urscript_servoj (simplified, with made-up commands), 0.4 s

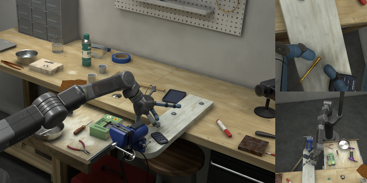R joints -26 72 30 26 120 -60 -33, 752 350 109, 62 -9 -78, -14 -99 0, 28, tips 0 -25 133, 115 0 129, 0 18 133, -115 0 129. Camera 308 -1210 1049, 19 88 -44, 98 -20 4
servoj([-0.4527, 1.2554, 0.5238, 0.4607, 2.0860, -1.0497, -0.5829])
rq_move(208)
set_thumb([0.000, -0.025, 0.133])
set_index([0.115, 0.000, 0.129])
set_middle([0.000, 0.018, 0.133])
set_ring([-0.115, 0.000, 0.129])

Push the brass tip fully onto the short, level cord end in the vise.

rq_move(223)
set_thumb([0.000, -0.018, 0.133])
set_middle([0.000, 0.017, 0.133])
set_ring([-0.114, 0.000, 0.130])
